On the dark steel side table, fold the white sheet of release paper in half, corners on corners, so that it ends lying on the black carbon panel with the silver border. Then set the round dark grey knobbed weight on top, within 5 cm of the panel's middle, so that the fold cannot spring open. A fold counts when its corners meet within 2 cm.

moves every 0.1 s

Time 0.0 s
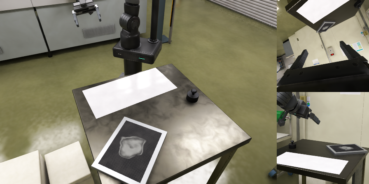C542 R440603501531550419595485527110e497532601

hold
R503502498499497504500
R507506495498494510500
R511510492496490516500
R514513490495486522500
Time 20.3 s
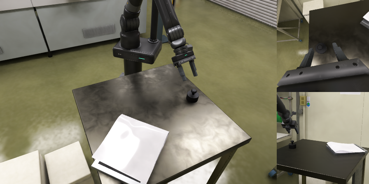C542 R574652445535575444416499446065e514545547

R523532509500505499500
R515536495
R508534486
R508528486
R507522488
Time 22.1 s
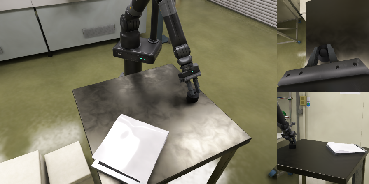C542 R582673439534575443414499448030e524557533

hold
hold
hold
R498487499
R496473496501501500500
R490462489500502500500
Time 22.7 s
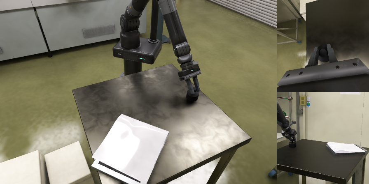C542 R582670439533576444414499449030e525555536

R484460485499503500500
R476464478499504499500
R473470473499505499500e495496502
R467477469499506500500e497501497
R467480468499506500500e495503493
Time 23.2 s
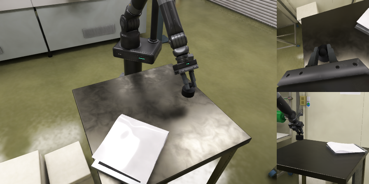C542 R569653426529576441410500456030e522552539

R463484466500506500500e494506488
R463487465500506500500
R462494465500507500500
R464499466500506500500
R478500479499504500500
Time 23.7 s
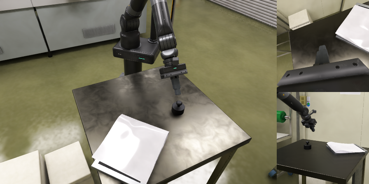C542 R549647406522576438406500466000e519557531

hold
hold
hold
R498500514500500500540
R498501528500499500540
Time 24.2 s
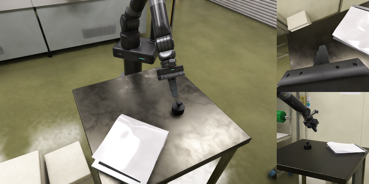C542 R547648407521575438405500468000e518556532

R506501538500498500540
R516506541500498500540
R521518532500498500540
R519530518500498500540
R514536502500498500540
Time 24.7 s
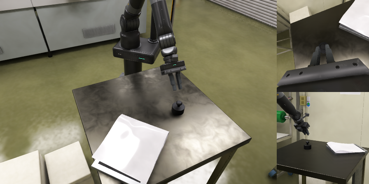C542 R554655424523575438407499464024e517551538

R509535491500499500540
R505531486500500500533
R505525486
R505520487
R504516489
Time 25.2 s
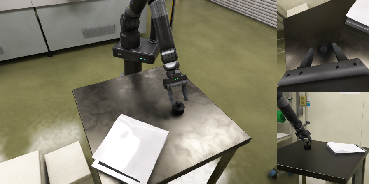C542 R558671418524575438407499464066e518560526

R503508494
R501502498
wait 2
R500500501500500500460
R500500500500500500460
R500500500500500500460
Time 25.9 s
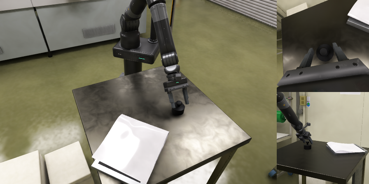C542 R559673416524575438407500464066e518562524

hold
hold
R500499500500500500460
R500499500500500500460
R500499500500500500460
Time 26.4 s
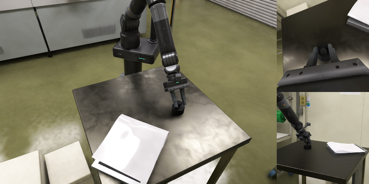C542 R559673416524575438407500464035e518562524

hold
hold
hold
hold
hold
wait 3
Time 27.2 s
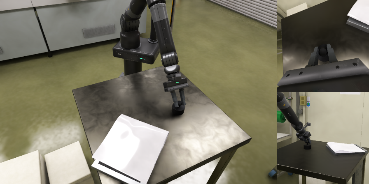C542 R559673416524575438407500464029e518562524

R499486499
R497472497
R491460491499502499500
R485458487500503499500
R478461480500503500500
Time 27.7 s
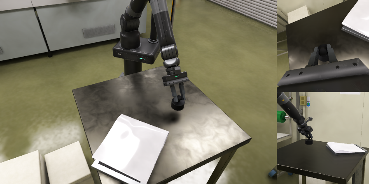C542 R555660413523575438406501466029e519558529

R472467474499504500500
R468475470499505500500e499506492
R465480467499506500500
R463486465499506500500
R461490463499506500500
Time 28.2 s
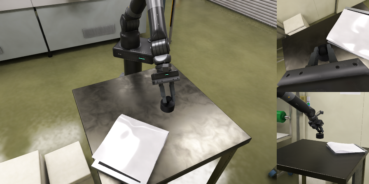C542 R538648396517575436403500475029e518562525

R461494463500506500500
R461496464500507500500
R461498465499507500500
R463501465499506500500
R464505467499505500500
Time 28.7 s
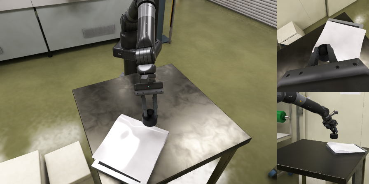C542 R517648375509575435401500486029e512575510

R467509469499505500500
R471514473499505500500
R476518477500504500500
R482520483500503500500
R488521489
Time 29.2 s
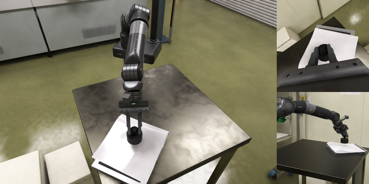C542 R502658361504575434400500494029e505593498

R494520494499501500500
R497516498
R499508500
hold
hold
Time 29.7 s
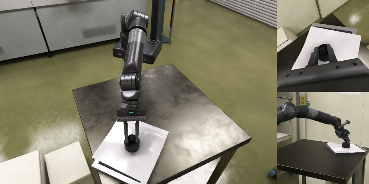C542 R501666359504575434400500495029e504599496

hold
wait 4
R500498501
R500500501
R500502501
R500503501
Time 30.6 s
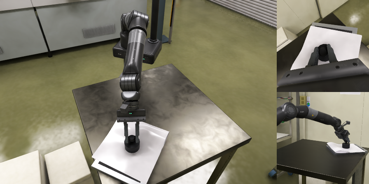C542 R501667359503575434400500495029e504599496

R500503501
R500503501
R500497501
hold
hold
hold
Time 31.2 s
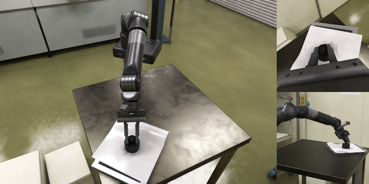C542 R501668359503575434400500495029e504599496

hold
hold
R500500500500500500523
hold
hold
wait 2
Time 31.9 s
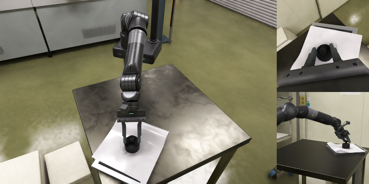C542 R501668359503575434400500495050e504599496

hold
R500497502500500500514
R500487509
R500474517
R499463523
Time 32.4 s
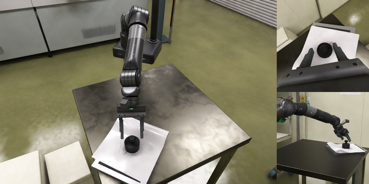C542 R501662363503575434400500495066e505591499

R499458526
R499456526
R499458524
R498466519
R499476513
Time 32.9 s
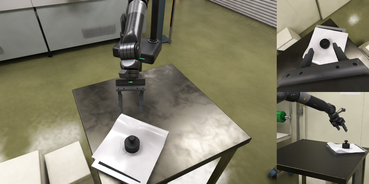C542 R500640376503575433400500495066e505571512

R500488507
hold
hold
hold
hold
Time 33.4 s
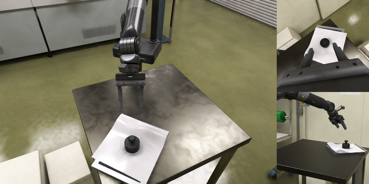C542 R500637378503575434400500495066e506569514

hold
hold
hold
hold
hold
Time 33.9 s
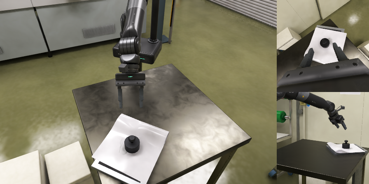C542 R500637378503575434400500495066e506569514

done
